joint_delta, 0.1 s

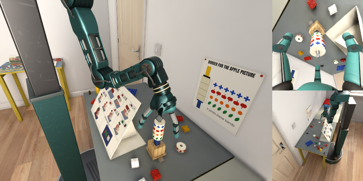R joints 72 12 107 -3 -85 -164, 219 -379 926, 11 11 -99, -7 99 11, 148, tips 0 -83 153, 73 42 153, -72 42 153. Torso joints 753. Base. Camera -137 -653 1304, 56 69 -47, 78 -62 2

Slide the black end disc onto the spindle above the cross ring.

R500512525500463498482t500516500i492495500m508495500 B500500500
